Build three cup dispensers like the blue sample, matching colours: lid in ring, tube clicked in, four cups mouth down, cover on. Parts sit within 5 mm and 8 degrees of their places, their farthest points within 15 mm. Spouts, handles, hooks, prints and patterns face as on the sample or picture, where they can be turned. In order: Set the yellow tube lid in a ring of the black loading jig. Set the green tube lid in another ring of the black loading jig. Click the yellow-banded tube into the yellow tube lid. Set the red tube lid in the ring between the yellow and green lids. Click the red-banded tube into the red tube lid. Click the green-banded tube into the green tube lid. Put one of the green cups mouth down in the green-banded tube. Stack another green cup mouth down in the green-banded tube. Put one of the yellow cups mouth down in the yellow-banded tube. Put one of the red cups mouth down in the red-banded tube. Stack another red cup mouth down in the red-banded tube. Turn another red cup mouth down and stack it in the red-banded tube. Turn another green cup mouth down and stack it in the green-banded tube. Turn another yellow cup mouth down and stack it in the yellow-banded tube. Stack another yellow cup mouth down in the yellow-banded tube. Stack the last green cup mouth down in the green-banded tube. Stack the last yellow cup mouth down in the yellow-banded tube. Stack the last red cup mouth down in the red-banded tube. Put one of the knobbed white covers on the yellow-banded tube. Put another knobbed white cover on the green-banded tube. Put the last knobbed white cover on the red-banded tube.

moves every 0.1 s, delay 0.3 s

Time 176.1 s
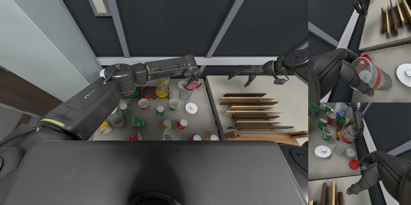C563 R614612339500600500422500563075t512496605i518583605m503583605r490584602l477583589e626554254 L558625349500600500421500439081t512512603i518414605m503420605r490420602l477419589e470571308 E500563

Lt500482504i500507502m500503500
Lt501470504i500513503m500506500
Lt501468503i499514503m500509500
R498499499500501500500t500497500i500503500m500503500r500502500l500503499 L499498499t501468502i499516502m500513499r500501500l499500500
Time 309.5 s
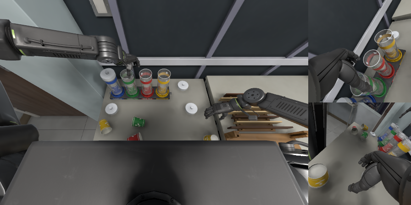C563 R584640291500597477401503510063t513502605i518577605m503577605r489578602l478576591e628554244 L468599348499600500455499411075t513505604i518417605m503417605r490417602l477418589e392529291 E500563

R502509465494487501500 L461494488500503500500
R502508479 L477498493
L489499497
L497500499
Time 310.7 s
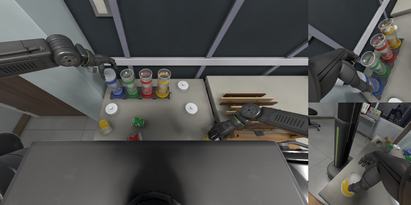C563 R586648269505594466401500483063t513502605i518577605m503577605r489578602l478576591e628556244 L445596342500600500451500413075t513505604i518417605m503417605r490417602l477418589e378535273 E500563

R500514499t500504500i500494500m500495500r500494500l499495501
R500508499t500504500i500494500m500495500r500494500l499495500
Rt500504500i500494500m500495500r500495500
Rt500504500i500494500m500495500r500495500
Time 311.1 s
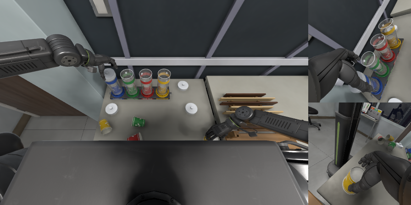C563 R587655269505594466401500483061t513502605i518575605m503576605r489576602l477574592e627562244 L445596342500600500451500413075t513505604i518417605m503417605r490417602l477418589e378535273 E500563

Rt500504500i500494500m500495500r500495500l500498499
Rt500504500i500495500m500495500r500495500l500495500
Rt500499500i500495500m500495500r500495500l500494500
Rt500503500i500499500m500501500r500496500
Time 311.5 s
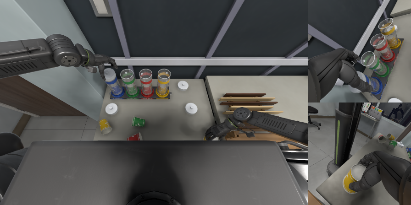C563 R587656269506594466401500483049t513507605i518568605m503570605r489569602l477570592e627563244 L445596342500600500451500413075t513505604i518417605m503417605r490417602l477418589e378535273 E500563

Rt500505500m500501500
Rm500501500r500498500
Rt500505500i500499500m500499500
Ri500497500m500498500l500499500
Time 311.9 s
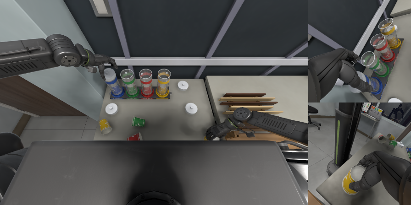C563 R587656269506594466401500483047t513508605i518566605m503568605r490563602l477564591e627563244 L445596342500600500451500413075t513505604i518417605m503417605r490417602l477418589e378535273 E500563

Rr500498500
hold
hold
hold
R500500500
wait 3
R496486503500501499500
R490472509500503499500
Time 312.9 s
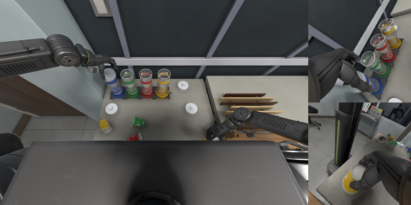C563 R587656270506594466401500483045t513509605i518565605m503568605r489561602l477563591e627563244 L445596342500600500451500413075t513505604i518417605m503417605r490417602l477418589e378535273 E500563

R479463521500506500500
R469461531500508500500
R462462537500510500500
R460462539500511500500
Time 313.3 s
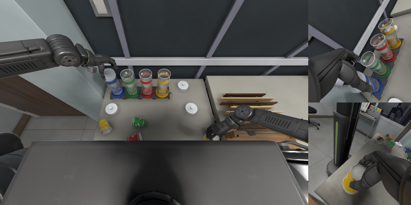C563 R584649273505594466401501486045t513509605i518565605m503567605r489561602l477563591e627559244 L445596342500600500451500413075t513505604i518417605m503417605r490417602l477418589e378535273 E500563

R461462540500511501500
R461462540500510501500
R461462541501510501500
R462462542501510500500
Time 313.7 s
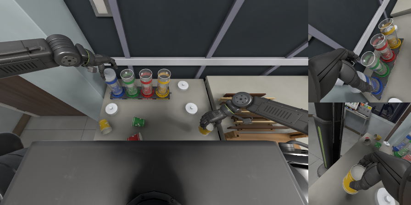C563 R569634288501594465400501500045t513509605i518565605m503567605r489561602l477563591e627562248 L445596342500600500451500413075t513505604i518417605m503417605r490417602l477418589e378535273 E500563

R463461542500509500500e486520533
R463461542500509500500e485512539
R463462543500508501500e484503544
R464463544500508501500e483494547
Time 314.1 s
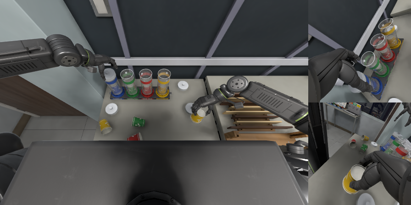C563 R556621304497594466401501511045t513509605i518565605m503567605r489561602l477563591e623570257 L445596342500600500451500413075t513505604i518417605m503417605r490417602l477418589e378535273 E500563

R464465545501509501500e480490548
R464466545501509500500e478486547
R464467546501509500500e475486546
R464468548501510500500e471487545
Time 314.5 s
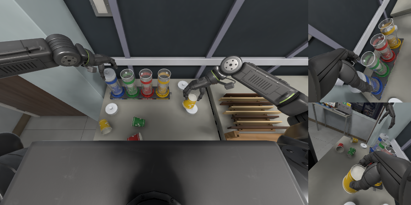C563 R543608319493594466402501521045t513509605i518565605m503567605r489561602l477563591e617570273 L445596341500600500451500413075t513505604i518417605m503417605r490417602l477418589e378535272 E500563

R464470549501510501500e469484543
R464470549501510501500e466483541
R464471549501510501500e463485538
R465474548501511500500e461487535
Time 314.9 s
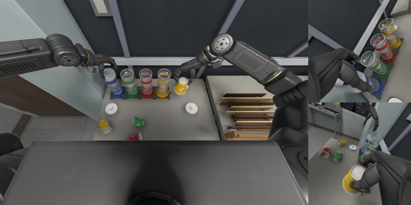C563 R532598334490594467405501530045t513509605i518565605m503567605r489561602l477563591e607565288 L445595341500600500451500413075t513505604i518417605m503417605r490417602l477418589e378535272 E500563

R468487544501515500500e465491528
R474502537501518500500
R483516524501518501500
R493523511501516501500
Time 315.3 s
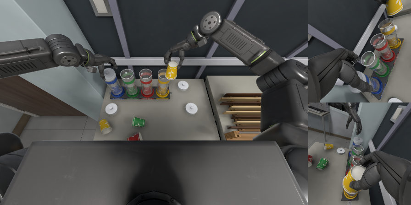C563 R519589352486594468410501543044t513509605i518565605m503567605r489561602l477563591e595559301 L445595341500600500451500413075t513505604i518417605m503417605r490417602l477418589e378535272 E500563

R499520502501510501500e502515495
R502511499
R501503499501502500500
R501501499
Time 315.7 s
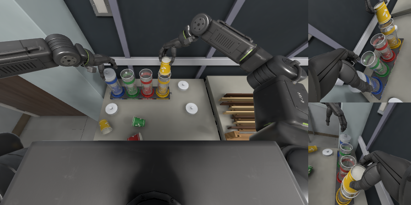C563 R515595358480594472419501559044t513509605i518565605m503567605r489561602l477563591e592562302 L445595341500600500451500413075t513505604i518417605m503417605r490417602l477418589e378535272 E500563

hold
hold
hold
hold
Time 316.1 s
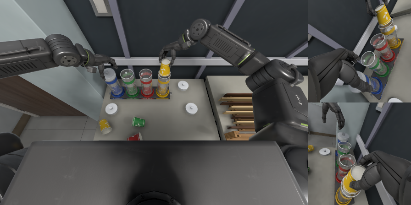C563 R515596358479594473420500561044t513509605i518565605m503567605r489561602l477563591e592563302 L445596341500600500451500413075t513505604i518417605m503417605r490417602l477418589e378535272 E500563

hold
R502499499
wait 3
R500509499500500501500
R500519499501500501500
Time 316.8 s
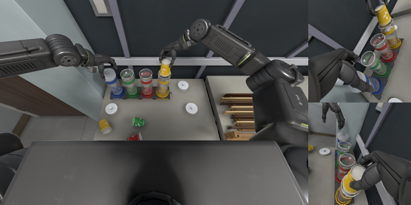C563 R515596358479594473420500561044t513509605i518565605m503567605r489561602l477563591e593563302 L445596341500600500451500413075t513505604i518417605m503417605r490417602l477418589e378535272 E500563

R500529500
R501533499501500501500m500499500l500499500
R501533499t500501500i500499500
R501529498t500499500i500501500m500501500r500501500l500501500
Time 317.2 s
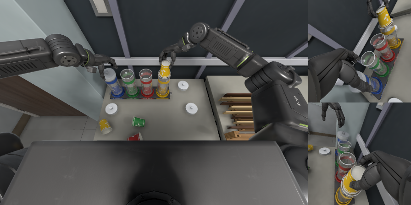C563 R515603359479594473420499561044t513509605i518565605m503567605r489561602l477563591e592566301 L445596341500600500451500413075t513505604i518417605m503417605r490417602l477418589e378535272 E500563

R500519498t500498500i500502500m500502500r500502500l500502500
Rt500498500i500503500m500503500r500503500l500503500
R500502499t500497500i500503500m500503500r500503500l500504500
Rt500495500i500508500m500506500r500508500l500509500
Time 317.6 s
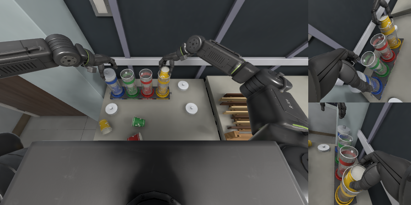C563 R515613358478594473420498561047t513508605i518566605m503569605r489563602l477564592e591571300 L445596341500600500451500413075t513505604i518417605m503417605r490417602l477418589e378535272 E500563

Rt500496500r500512500l501510500
Rr500510500l501507500
hold
Rl500502499
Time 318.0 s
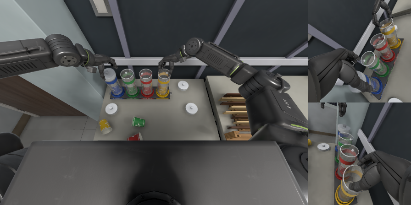C563 R515613359478594473420499561058t512504605i518574605m503574605r489572602l477574592e591571300 L445596341500600500451500413075t513505604i518417605m503417605r490417602l477418589e378535272 E500563

R501498499 L501499498500501500500
R501493499499504501500 L505496497500505500500
R501487498499509502500 L508496493500509500500
R501483498499514503500 L502506483500513500500
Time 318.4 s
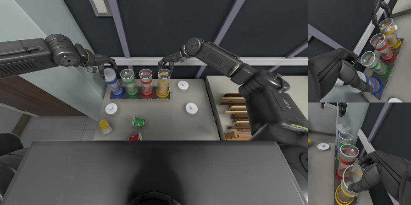C563 R515613359478594473421499561059t512503605i518575605m503575605r489575602l478575592e591571300 L445596341500600500450500413075t513505604i518417605m503417605r490417602l477418589e378535272 E500563

R501482496499518503500t500499500i500503500m500502500r500502500l499504499e515490494 L491520472501514500500e486522477
R499485484499517502500 L476530465500512500500
R494489470499514501500m500502500l499504499 L465534464500509500500
R489497455500508500500t500499500 L458536471500508500500
